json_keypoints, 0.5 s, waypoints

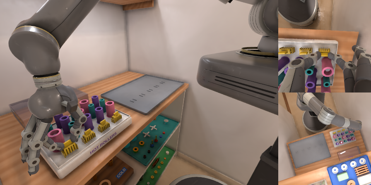R 284 543 89, -9 1 -100, -39 92 5, 19, tips 0 -23 176, 30 95 176, 0 20 178, -30 94 176. Base. Camera -97 494 392, 79 -44 -43, -49 -87 -2
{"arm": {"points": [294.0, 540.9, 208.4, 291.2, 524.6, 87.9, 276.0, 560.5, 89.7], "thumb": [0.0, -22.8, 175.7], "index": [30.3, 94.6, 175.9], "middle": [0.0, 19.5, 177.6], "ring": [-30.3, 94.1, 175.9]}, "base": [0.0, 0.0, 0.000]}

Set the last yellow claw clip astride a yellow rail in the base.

{"arm": {"points": [281.7, 535.4, 204.6, 285.0, 530.4, 84.1, 275.3, 552.8, 85.4], "thumb": [0.0, -14.7, 172.8], "index": [30.3, 94.9, 175.6], "middle": [0.0, 7.5, 173.6], "ring": [-30.3, 94.2, 175.9]}, "base": [0.2, 0.0, 0.000]}
